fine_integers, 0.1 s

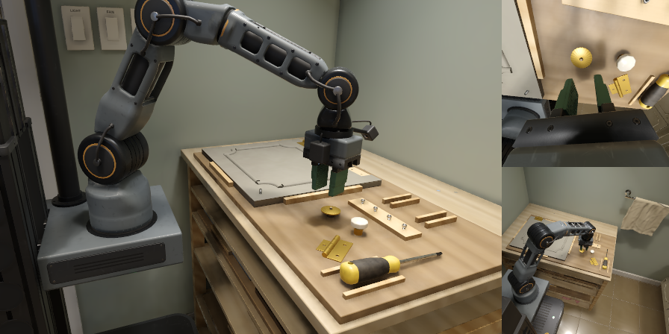R 439 -268 92, 0 1 -100, 34 -94 -1, 30. Base. Camera 50 -822 362, 36 87 -33, 93 -37 1
43927,-26757,9213,-30802,-5474,32,2974,0,0,0

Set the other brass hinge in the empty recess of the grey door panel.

41536,-31824,8906,-30138,-8401,51,2974,1,0,-2
